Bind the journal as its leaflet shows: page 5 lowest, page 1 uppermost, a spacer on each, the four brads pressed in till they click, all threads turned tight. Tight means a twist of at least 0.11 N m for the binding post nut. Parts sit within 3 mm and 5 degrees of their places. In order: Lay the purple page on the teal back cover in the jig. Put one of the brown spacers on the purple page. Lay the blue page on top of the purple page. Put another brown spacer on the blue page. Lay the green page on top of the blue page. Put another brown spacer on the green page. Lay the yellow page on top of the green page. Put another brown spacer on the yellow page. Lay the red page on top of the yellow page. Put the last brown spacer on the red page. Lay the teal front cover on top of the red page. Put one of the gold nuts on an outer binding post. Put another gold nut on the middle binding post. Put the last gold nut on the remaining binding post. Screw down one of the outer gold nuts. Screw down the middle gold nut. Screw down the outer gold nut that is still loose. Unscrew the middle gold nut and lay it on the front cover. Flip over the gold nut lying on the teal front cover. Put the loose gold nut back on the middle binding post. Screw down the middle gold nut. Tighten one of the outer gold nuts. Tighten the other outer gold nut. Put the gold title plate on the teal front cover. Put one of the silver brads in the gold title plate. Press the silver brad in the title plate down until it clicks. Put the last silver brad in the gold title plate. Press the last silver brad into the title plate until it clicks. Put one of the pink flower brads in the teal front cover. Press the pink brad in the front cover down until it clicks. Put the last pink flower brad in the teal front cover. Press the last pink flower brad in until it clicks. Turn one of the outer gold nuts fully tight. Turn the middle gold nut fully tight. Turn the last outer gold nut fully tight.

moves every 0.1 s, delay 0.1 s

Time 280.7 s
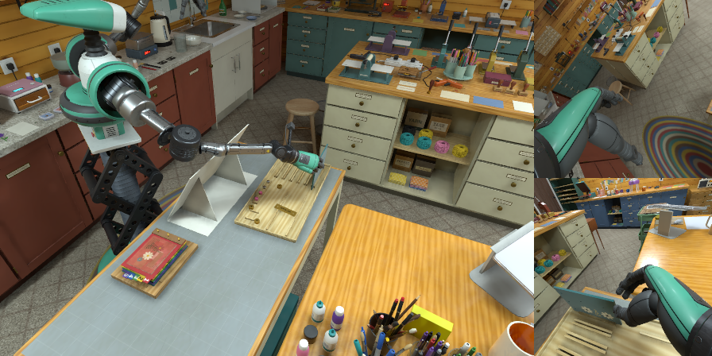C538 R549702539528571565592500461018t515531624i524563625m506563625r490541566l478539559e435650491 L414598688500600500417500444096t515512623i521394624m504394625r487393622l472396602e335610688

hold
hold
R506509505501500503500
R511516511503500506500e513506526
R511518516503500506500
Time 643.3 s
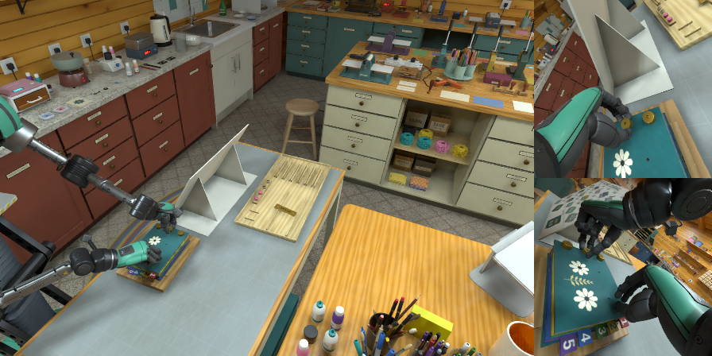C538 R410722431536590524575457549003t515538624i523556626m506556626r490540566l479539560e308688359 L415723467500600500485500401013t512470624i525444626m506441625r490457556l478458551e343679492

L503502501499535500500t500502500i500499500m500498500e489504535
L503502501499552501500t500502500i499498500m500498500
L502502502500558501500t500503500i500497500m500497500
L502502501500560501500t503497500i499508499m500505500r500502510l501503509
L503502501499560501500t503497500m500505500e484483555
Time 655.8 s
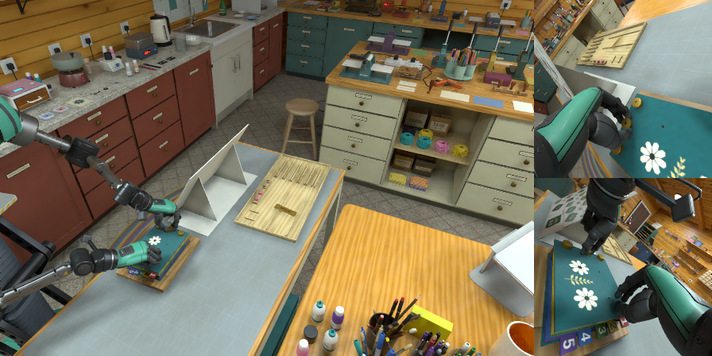C538 R410722431536590524575457549003t515539623i523556626m506556626r490540566l479539560e308688359 L415723467500600499419500441013t514471624i525443626m506443625r490459557l478459552e335678515

L501503500501442500500t502490498i498506498m500504498r500499499
Rt499487503 L501502499501460500500t501496499i499502499m500502499
L501502499501484501500t501500500i500499500m500499500r500501500
Rt499486502 L502502500500515501500t500502500i500499500m500499500r500501501e497501514
L503502501500540500500t500502500i500499500m500499500
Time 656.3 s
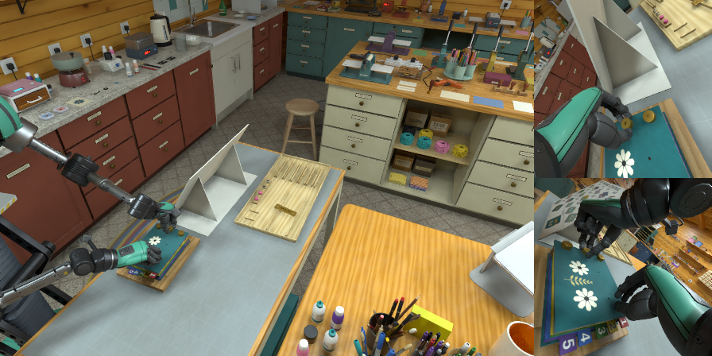C538 R410722431536590524575457549002t515539625i523556626m506556626r490540566l479539560e308688359 L415723467500600500482500402015t514471624i525442626m507441625r490458556l478458551e343679493

L503502502500554500500t500503500i500499500m500499500
L503502501500558501500t501498500i499505499m500501500r500501507l501502506
L503502501500559501500t501498500i499508499r500501509l501502508e484487556
L503502500499559501500t501499500
L502502501499559501500t501495499i499503498m500502499
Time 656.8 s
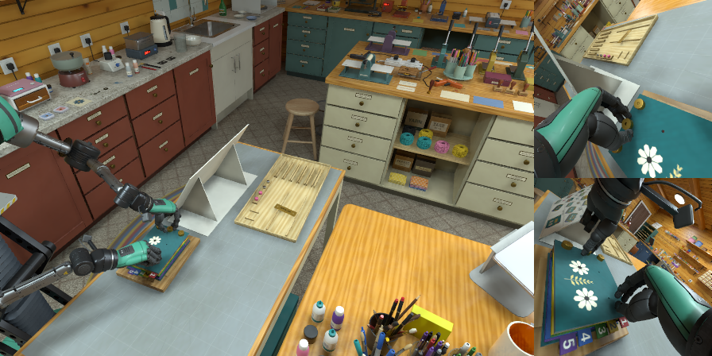C538 R410722431536590524575457549002t515539624i523556626m506556626r490540566l479539560e308688359 L415723467500600501414500449016t514473624i524443626m507441626r490460563l479460556e335677517

L501502501499559501500t501490498i498504498m499504498r500500499l500500499
Rt498486503 L501503501499559501500t501487497i498506497m499505498r500500497l500500497
L502502501499557501500t500490498i498509497e507466523
L503502501499539500500m500505498r500500497l501499498e510472514
L504502502499515500500r500500497l501499498
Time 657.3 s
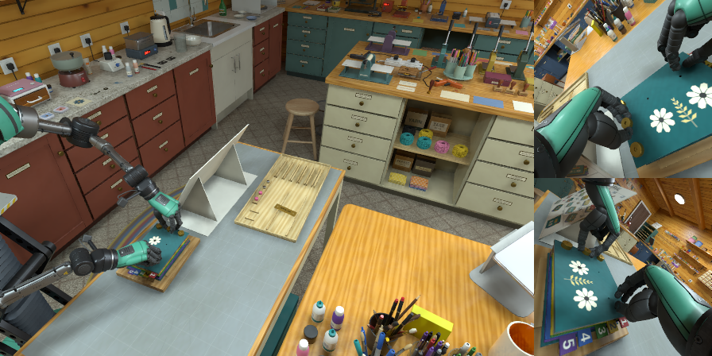C538 R410722431536590524575457549003t515539624i523556626m506556626r490540566l479539560e308688359 L414723466500600501411499546013t515469624i524441626m506441625r490460563l479461557e333664535

L503503502499486500500l501499498e495510497
L503503502499463500500t500491497r500500497l500500498
L503503503499447500500t500492498i498508497m500504498l500500498
L503502503500441500500t501492498m500505498r500499497l500500498
L503502502500440500500t501491498l500499498
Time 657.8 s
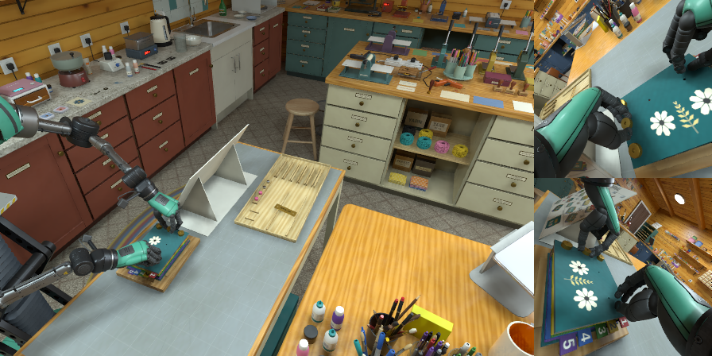C538 R410722431536590524575457549002t515539624i523556626m506556626r490540566l479539560e308688359 L415723466500600500402500521013t514470624i524442626m506442625r490460559l479460553e332667533

L503502502500440499500
L502502502501440499500r499499499l500499499
L502502501501440500500
L502502501501440501500e520507438
L502503500501441501500t501493498i499505498m500502499r500499499
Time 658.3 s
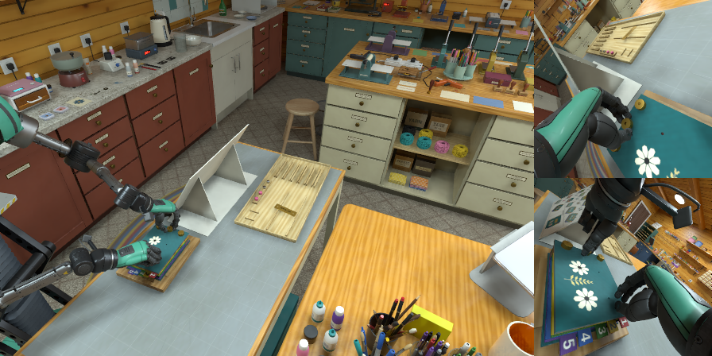C538 R410722431536590524575457549002t515539624i523556626m506556626r490540566l479539560e308688359 L415723467500600499431499428013t513471624i524443626m506442625r490458557l478458551e337679510

L501503500501456501500t502492498m500503499
L501503499501478500500t502490497i499506498m500504498r500499499
Lt503490498i498507498
Lt502491498
Lm499505498
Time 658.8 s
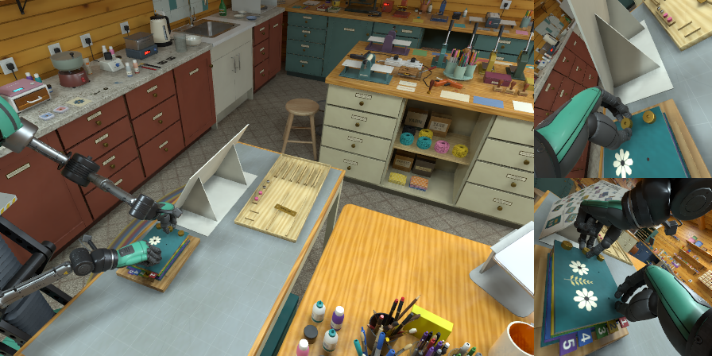C538 R410722431536590524575457549003t515539624i523556626m506556626r490540566l479539560e308688359 L415723467500600500485500401013t513470624i525443626m507441625r490457556l478458551e343678493

Lt501494499i499505499m500503499
L502502500500502501500t500498500i500501500m500501500
L502502501500508501500t500501500i500499500m500499500
L503502501500527500500t500501500m500499500
L503502502499545500500t500502499i500498499m500498499e486503545
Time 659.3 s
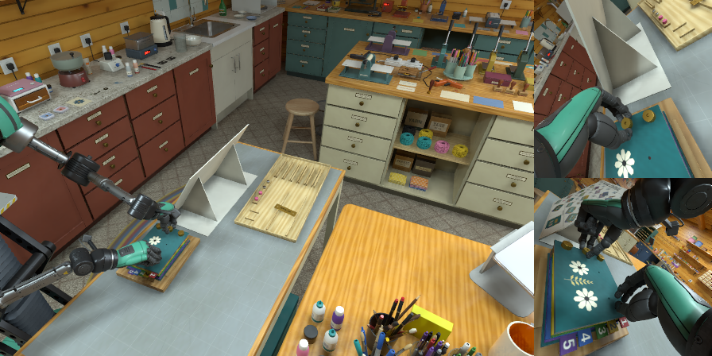C538 R410722431536590524575457549003t515539624i523556626m506556626r490540566l479539560e308688359 L415723467500600500477500403016t513471624i525441626m506440625r490457556l478458551e343678494

L503502502499556501500t500502500m500498500
L503502502500559501500t502496500i499504499m500502500r500503510l501503508
L503502501500560500500t502491499i498507499m500504499r500502509l501503507
L502502501499559500500t502487497i498508498m500506498r500501504l500501503e486479552
L502502501499559501500t501487497i499508498m499505498r500500497l500500498
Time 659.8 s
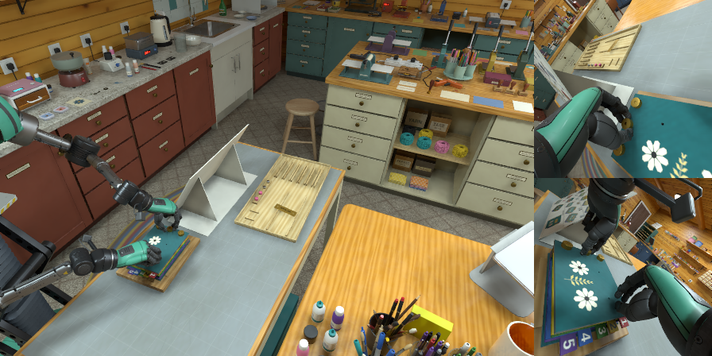C538 R410722431536590524575457549002t515539624i523556626m506556626r490540566l479539560e308688359 L415723466500600500407500464015t515471624i524442626m507441625r490460564l479461558e335676518

Rt499485502 L502502501500559501500i499508497r500500497
L502502501499558501500t500489497r500500497l501499498
L503502501499553501500r500499497l501499498e508468520
L504501502499533500500l501499498
L504502503499508500500
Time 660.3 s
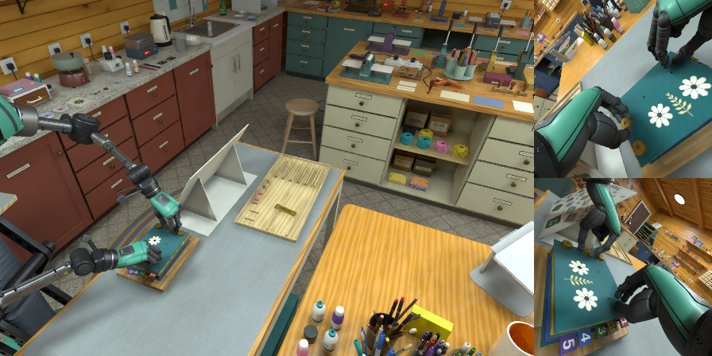C538 R410722431536590524575457549003t515538623i523556626m506556626r490540566l479539560e308688359 L414723466500600501417499555013t515470624i525442626m506441625r490459559l479460554e333663535

Rt499486503 L503503502499479500500t499489497r500499498l500499498e494513495
L503502503499457500500
L504502503500444500500
Rt498486504 L504502503500441499500r499499499l500499499
L504502502500440499500
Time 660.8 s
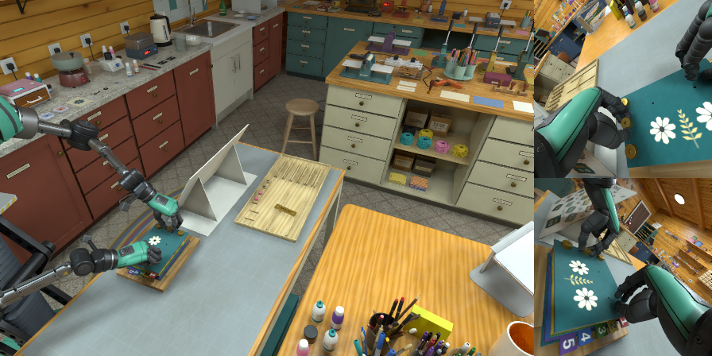C538 R410722431536590524575457549003t516539623i523556626m506556626r490540566l479539560e308688359 L415723466499600500400499504013t513469624i525443626m506442625r490458557l479459552e332667532

L503502502500441499500
Rt498486503 L503502502501441500500
L502502502501441500500e519512441
L502502501501441501500t502490498m501503499r500499499
L501502501501444501500t503489497
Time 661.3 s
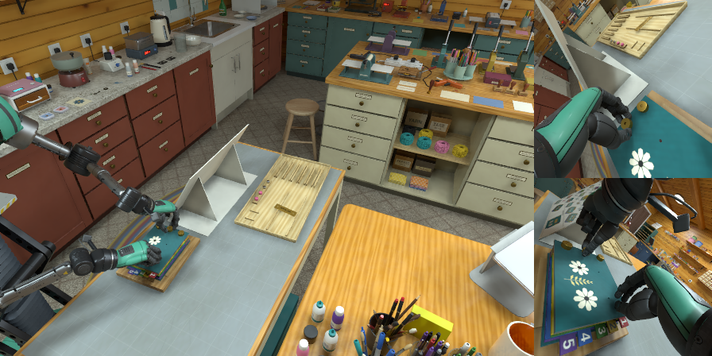C538 R410722431536590524575457549002t515539625i523556626m506556626r490540566l479539560e308688359 L415723467501600499444499417013t513470624i525443625m506442625r489457556l478458551e338679508

Rt498486502 L501502500501462501500t503489497i498506498
L501501500t503488497i498507498m500504498
Rt498486502 L502500501500497500500t502491498i498507498
L502500501500500500500t502493499i498506498m500503499
Lt502491498i498507498
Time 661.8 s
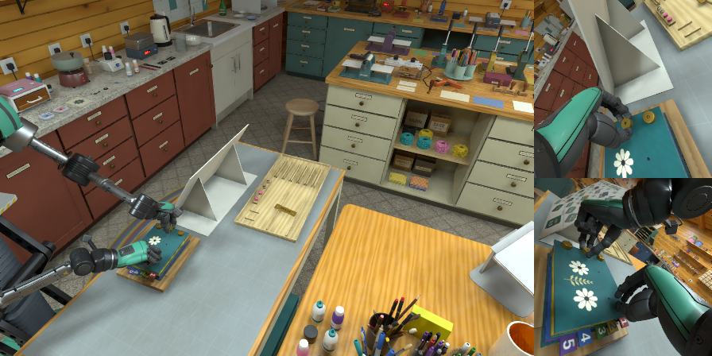C538 R410722431536590524575457549003t515539624i523556626m506556626r490540566l479539560e308688359 L415723467500600500485500401013t513470624i525443626m507441625r490457556l478458551e343678493

Lt502489497i498507497m500504498
Lt502488497i498508497
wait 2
L502502500500502500500t501494499i499504499m500503499
L502503500500506500500t500499500i500501500m500501500
L503503501500525500500t500501500i500499500m500499500
L503503501500544501500t500502500i500499500m500498500e487503544
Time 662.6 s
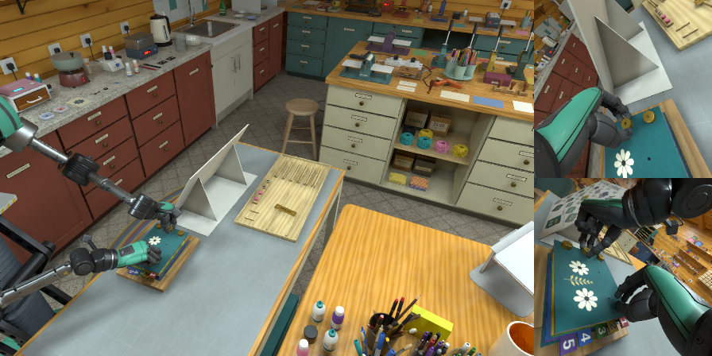C538 R410722431536590524575457549003t515539624i523556626m506556626r490540566l479539560e308688359 L415723467500600500482500402014t514471625i525442626m507441625r490457556l478458551e343678494

L502503502500556501500t500502500i500498500m500498500
L502503502499559501500t502495499i499503499m499501499r500503510l501503509
L503503501499559501500t502490498i498506498m499504499r500503509l501503508
L503502501500559501500t502486497i498508498m499506498r500501504l500501504e486479551
Rt499485503 L502502501500559500500t501485496m500505498r500500497l500500498
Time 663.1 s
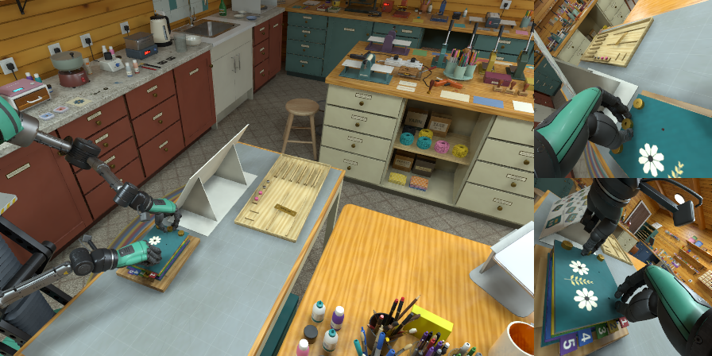C538 R410722431536590524575457549002t515539624i523556626m506556626r490540566l479539560e308688359 L415723466500600500412500452016t515471625i524442626m506440625r490460563l479461557e335677518

L502502502499559501500t500486496r500500497
L502503502499558501500i498508497r500500497l501499498
L503503501499555501500t500488497i498509497r500499497l501499498e508468521
L504502502499535500500l501499498
L504502503499510500500
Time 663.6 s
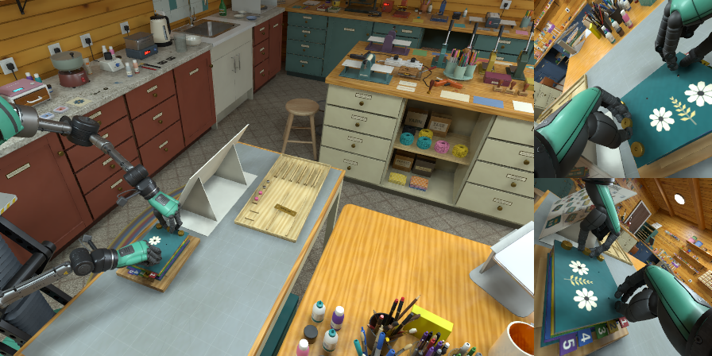C538 R410722431536590524575457549003t515538624i523556626m506556626r490540566l479539560e308688359 L414723466500600501412500548013t514469624i524442626m506441625r490459560l479460555e333663536

L503503502499481501500r500499498l500500498e494512495
L503503503500459501500t500490497i499507497m500503499r500499498
L503502503500446500500r500499498l500499498
L504502503500442499500t502489497i498508497m500504498l500499499
L503501502500441499500t502488497m500505498r500499499
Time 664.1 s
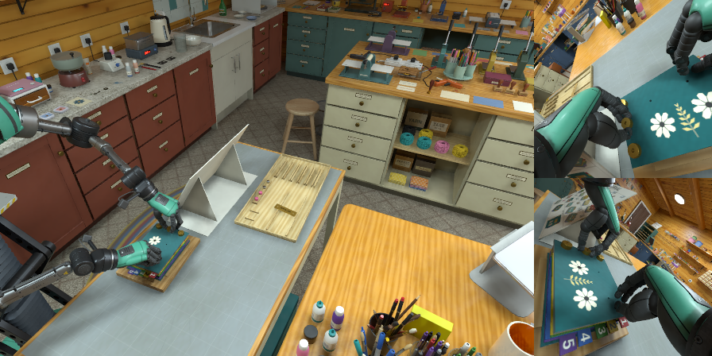C538 R410722431536590524575457549003t515539624i523556626m506556626r490540566l479539560e308688359 L414723466499600500401499517013t513469624i525442626m506441625r490458557l479459552e332667532

L503501502501440499500
L503501502501440500500t502489497i498507498m499504499e517520445
L502501501501441500500t502488497
L502501501501442500500t503487497
L502501500501443500500
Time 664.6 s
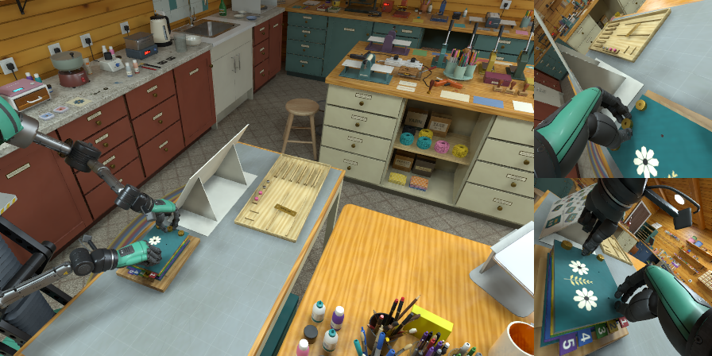C538 R410722431536590524575457549003t515539624i523556626m506556626r490540566l479539560e308688359 L415723467500600499434499425013t514470625i524443626m506442625r490457556l478459551e338678509

Rt498486503 L502501499501458500500e521488463
L502500499501477500500e522479491
L503500502500491500500i498509497m500506498
L502501502e507492503
hold
